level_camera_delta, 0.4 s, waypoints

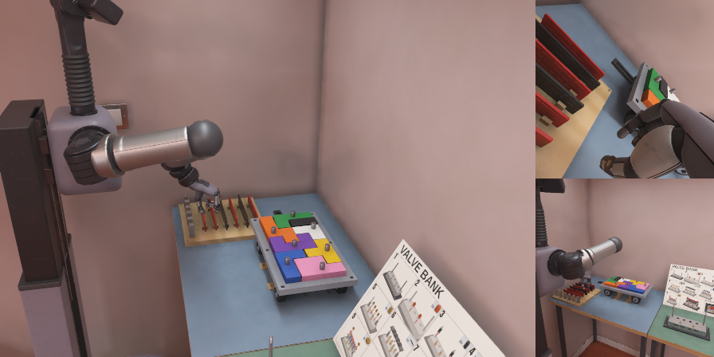R -172 769 1413, 2 100 -2, 100 -2 6, 15, tips 13 20 105, 13 58 105, 5 37 63, -8 34 56. Base. Camera 873, 0 42 91, 100 -1 0

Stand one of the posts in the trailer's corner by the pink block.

R439537515502481503499t500499499i500500500m500501499r500500500 B500500500
